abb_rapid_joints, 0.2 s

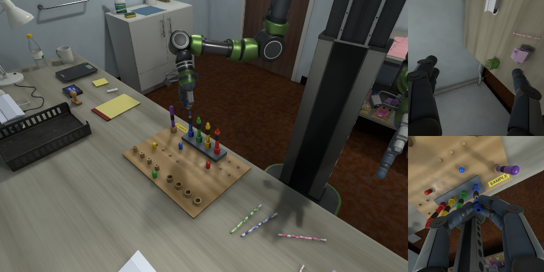R joints 45 1 100 39 -107 86, 393 -440 198, -1 -3 -100, -51 -86 3, 7, tips 0 -12 146, 12 12 147, -12 12 147. L joints 0 -3 132 0 -110 0, 546 222 406, 86 0 -51, -51 0 -86, 126, tips 0 75 145, 12 -74 147, -12 -74 147. Torso joints 777. Base. Camera 1047 142 775, -60 -46 -65, -60 80 -1
T_ROB_R: MoveAbsJ [44.6,1.3,99.8,39.3,-107.0,85.5], vmax, fine, tool0;
T_ROB_R: g_MoveTo 6.6;
T_ROB_R: Set_thumb [0.0,-11.6,145.5];
T_ROB_R: Set_index [11.5,12.2,146.7];
T_ROB_R: Set_middle [-11.5,12.1,146.7];
T_ROB_L: MoveAbsJ [0.3,-2.8,132.2,0.1,-110.2,-0.1], vmax, fine, tool0;
T_ROB_L: g_MoveTo 126.1;
T_ROB_L: Set_thumb [0.0,75.2,145.4];
T_ROB_L: Set_index [11.5,-74.1,146.5];
T_ROB_L: Set_middle [-11.5,-74.1,146.5];
Set_torso [777.3];
Set_base [0.0,0.0,0.0];

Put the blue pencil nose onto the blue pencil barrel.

T_ROB_R: MoveAbsJ [44.9,-1.2,100.6,39.0,-102.3,88.4], vmax, fine, tool0;
T_ROB_R: g_MoveTo 0.0;
T_ROB_R: Set_thumb [0.0,-4.7,142.7];
T_ROB_R: Set_index [11.5,7.1,144.8];
T_ROB_R: Set_middle [-11.5,6.3,144.5];
Set_base [0.2,0.0,0.0];
